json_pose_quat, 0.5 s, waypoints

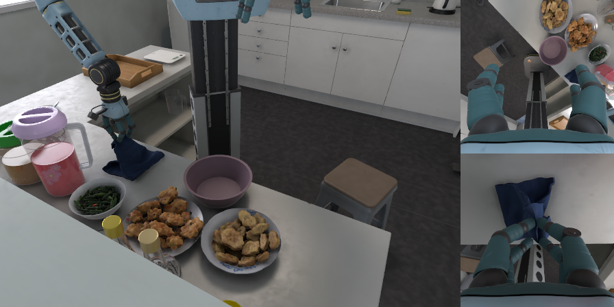R 190 -395 113, 0 0 -100, -71 -71 0, 0, tips 18 -9 131, 19 6 131, -19 11 131, -19 -15 131. L 495 -5 535, 0 0 -100, 0 -100 0, 112, tips 19 66 131, 19 -66 131, -19 -66 131, -19 66 131. Camera 1120 -270 678, -77 21 -60, 27 96 -1
{"right": {"position": [0.190, -0.395, 0.113], "rotation": [0.000, 0.924, -0.383, 0.002], "gripper": 0.000, "thumb": [0.018, -0.009, 0.131], "index": [0.019, 0.006, 0.131], "middle": [-0.019, 0.011, 0.131], "ring": [-0.019, -0.015, 0.131]}, "left": {"position": [0.495, -0.005, 0.535], "rotation": [0.001, -1.000, 0.000, 0.001], "gripper": 0.112, "thumb": [0.019, 0.066, 0.131], "index": [0.019, -0.066, 0.131], "middle": [-0.019, -0.066, 0.131], "ring": [-0.019, 0.066, 0.131]}}

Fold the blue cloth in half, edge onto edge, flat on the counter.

{"right": {"thumb": [0.018, 0.016, 0.116], "index": [0.019, -0.032, 0.101]}, "left": {"position": [0.495, -0.006, 0.535], "rotation": [0.001, -1.000, -0.001, 0.001]}}
